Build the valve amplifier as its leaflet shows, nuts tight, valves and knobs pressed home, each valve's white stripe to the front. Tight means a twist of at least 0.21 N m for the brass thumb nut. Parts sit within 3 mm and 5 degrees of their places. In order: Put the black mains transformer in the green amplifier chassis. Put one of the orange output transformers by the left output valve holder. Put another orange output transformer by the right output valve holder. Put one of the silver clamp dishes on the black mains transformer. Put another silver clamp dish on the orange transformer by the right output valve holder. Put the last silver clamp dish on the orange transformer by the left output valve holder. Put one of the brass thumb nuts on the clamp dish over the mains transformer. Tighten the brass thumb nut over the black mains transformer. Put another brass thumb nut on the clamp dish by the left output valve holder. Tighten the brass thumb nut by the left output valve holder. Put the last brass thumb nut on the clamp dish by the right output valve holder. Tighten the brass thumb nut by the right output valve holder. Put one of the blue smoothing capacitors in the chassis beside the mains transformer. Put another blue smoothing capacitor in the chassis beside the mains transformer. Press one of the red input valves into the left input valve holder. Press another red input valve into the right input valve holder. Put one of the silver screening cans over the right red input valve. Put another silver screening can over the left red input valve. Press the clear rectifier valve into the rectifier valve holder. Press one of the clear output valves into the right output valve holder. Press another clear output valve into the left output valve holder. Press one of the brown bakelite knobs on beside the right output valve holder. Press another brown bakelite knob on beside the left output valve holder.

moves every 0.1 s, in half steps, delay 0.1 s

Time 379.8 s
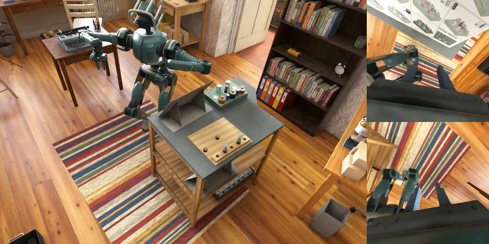C544 R345770661500600501400500507036e303730721 L470771609500600500442500419048e543729621

B559471513
B557472513
B554473513
B551475512
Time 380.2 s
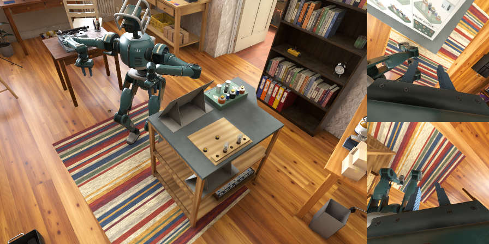C544 R328770641500600501400500503036e287730703 L455771594500600500445500417048e529729610

B547476511
B544478510
B540480509
B536482508
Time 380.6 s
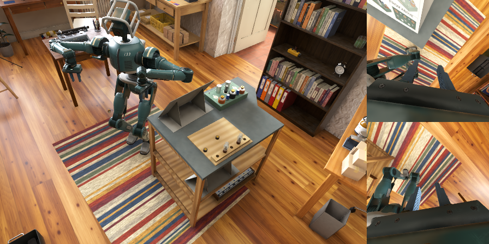C544 R312770621500600501400500500036e266730678 L440771578500600500448500415048e512729595

B532484507
B528486506
B523488505
B518491505
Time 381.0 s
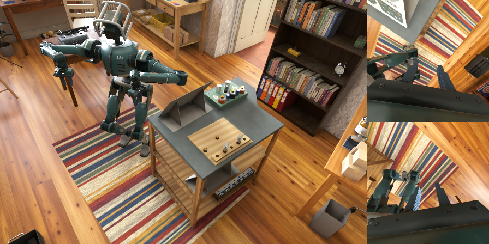C544 R303770609500600501400500498036e256730665 L432771569500600500449500414048e504729588

B514493503
B509496502
B504498501
hold
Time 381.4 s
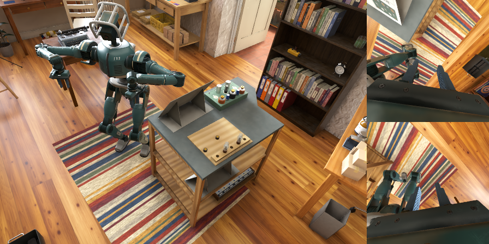C544 R300770605500600501400500497036e253730661 L429771566500600500450500413048e501729585

hold
hold
hold
B499499500
B498497499
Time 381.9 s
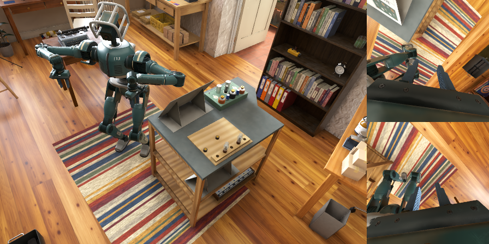C544 R301770605500600501400500497036e253730661 L430771566500600500450500413048e501729585

B496495498
hold
B500498502
B505498506
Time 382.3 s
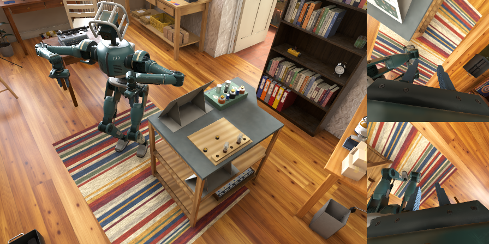C544 R299770607500600500400500497036e252730663 L428770568500600499450500414048e500729586

B510496510
B514494515
B518492520
B522490525
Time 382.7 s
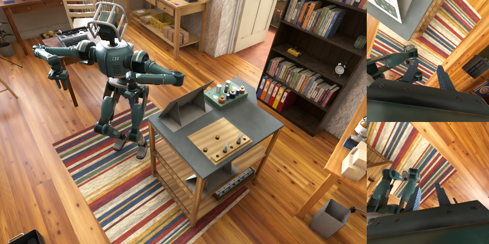C544 R298770602500600500400500494036e249730656 L428771566500600499452500412048e499729587

B526489529
B530487533
B534485538
B538484542
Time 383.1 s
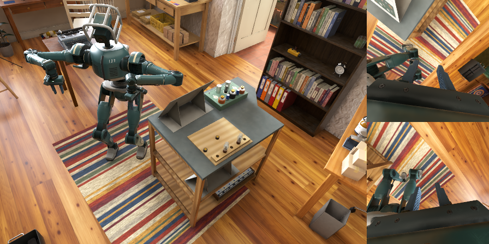C544 R296769582499600500401500484036e241730627 L429771559500600499461500408048e497729587

B542483546
B545482549
B548481553
B551479556
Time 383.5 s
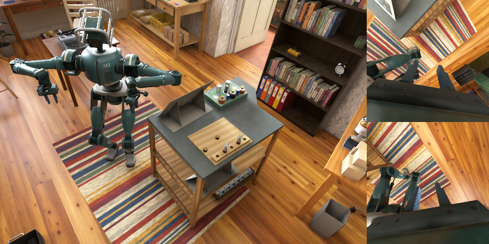C544 R296770558499600500404500472036e236730600 L431771552500600500473500404048e495729588

B554478560
B556478563
B559477565
B561476567
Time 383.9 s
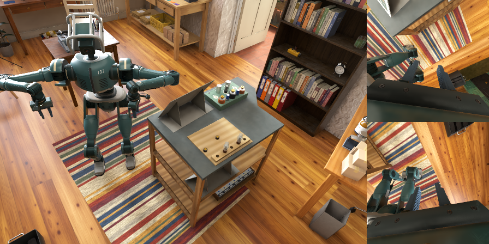C544 R303770518499600500412500453036e236730541 L436770540500600500493500400048e491729588

B564475569
B565475572
B567474573
B568474575
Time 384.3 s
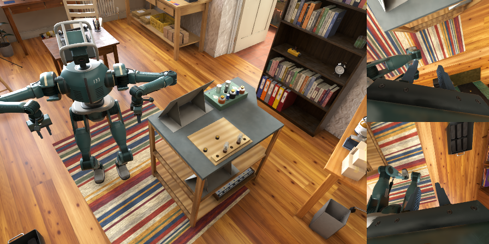C544 R315770484499600500422500438036e244730500 L442770530501600500512500401048e488729588

B569474576
B569474576
B570473576
B570473577
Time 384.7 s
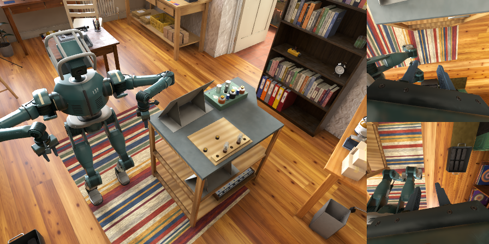C544 R343770442499600500440500420036e274730432 L454771518501600500537500407048e483729586

B570473577
B569473576
B569474575
B568474574
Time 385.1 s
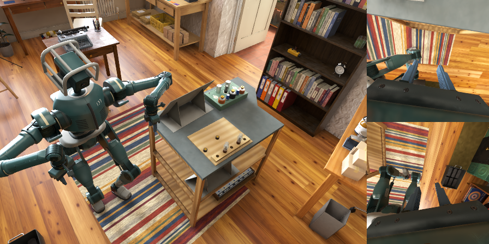C544 R377770411499600500461500408036e311730386 L467771511501600500557500418048e479729583

B566474573
B565475572
B563476570
B561476567
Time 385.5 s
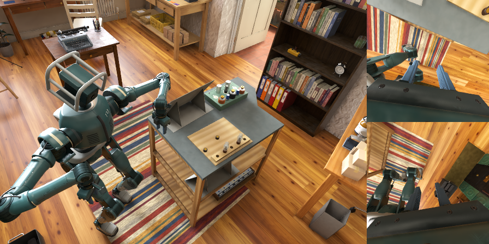C544 R409770391499600500479500402036e344730358 L478770507501600500572500431048e477729581

B559476564
B556477562
B554479560
B551480556
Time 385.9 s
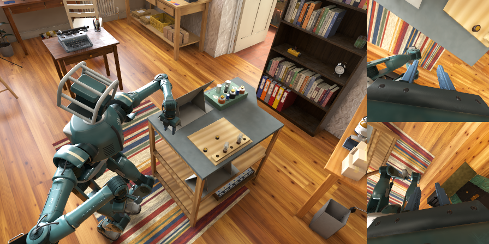C544 R446770378499600500499500400036e389730333 L491771506500600500584500446048e475729578

B548481552
B544482549
B540483546
B537484542
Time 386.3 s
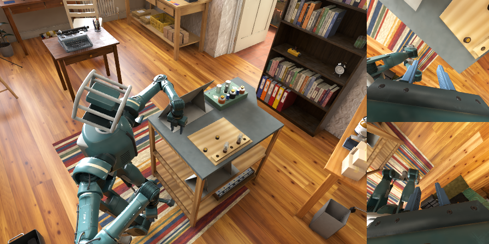C544 R478770374499600500515500401036e429730320 L502771507500600500592500461048e474729575

B534485537
B530487533
B525489528
B521491524
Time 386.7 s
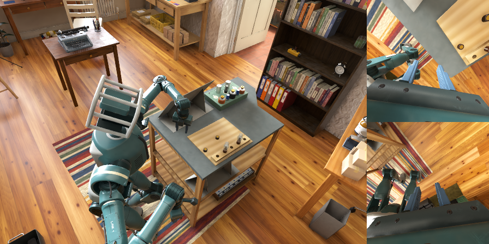C544 R503770374499600500528500404036e463730314 L510771508500600500596500473048e473729573

B517492519
B513494515
B509496510
B505498505
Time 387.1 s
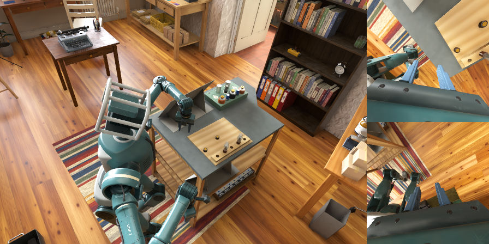C544 R514770375499600500533500406036e476730313 L513771510500600500598500478048e473729572

hold
hold
hold
hold
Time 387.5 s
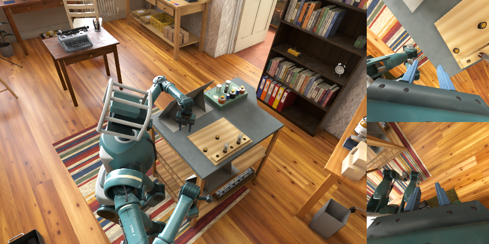C544 R514770375500600499533500406036e476730313 L513771510500600500598500479048e473729572

hold
B501499503
B504495512
B509489525
B514483538
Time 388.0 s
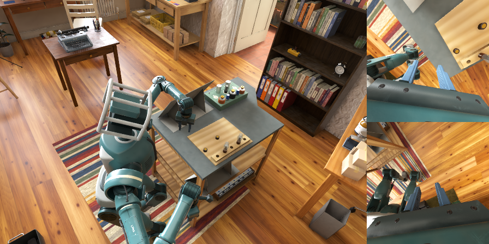C544 R516769375500600499534500406036e479730312 L512771510500600500598500480048e472729572

B518478549
B521474558
B524471566
B526470572
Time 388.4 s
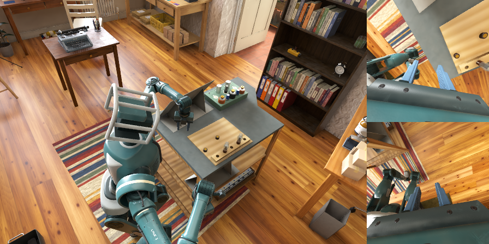C544 R532770379500600499547500412036e504730311 L510771512500600500600500494048e461729567

B527469575
B527468575
B527469573
B525471568
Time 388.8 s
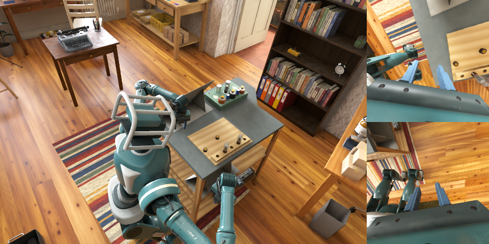C544 R556770389500600499566500425036e544730317 L505771514500600500599500516048e445729557

B523473562
B519477554
B515481543
B511486531
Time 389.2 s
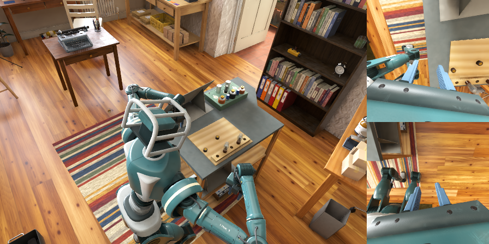C544 R576770403500600499580500440036e581730331 L500771515500600501593500536048e431729543

B507492519
hold
hold
hold
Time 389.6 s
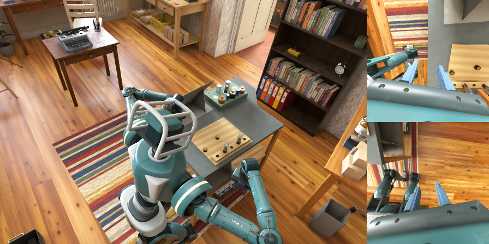C544 R581770408500600499583500444036e586730335 L499771515500600500591500541048e430729541

hold
hold
hold
R500502530500502500512
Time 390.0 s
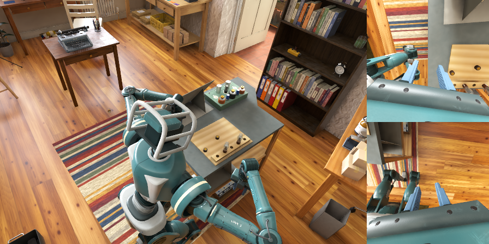C544 R580770407500600499583500444036e586730334 L499771515500600500591500541048e430729541

R500506559
R500508584500504500500
R499508596500506500500
R498510601500506500500
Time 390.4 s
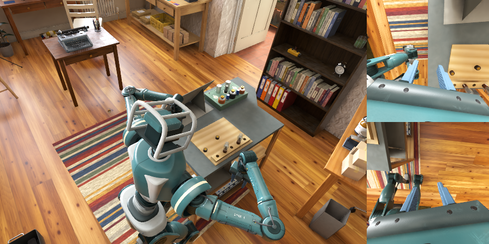C544 R581771424500600499581499441048e594730352 L499771515500600501591500541048e430729541

R499510602501504501500
R501510600503504500500
R501510600501506499500e505492596
R501510600500506500500
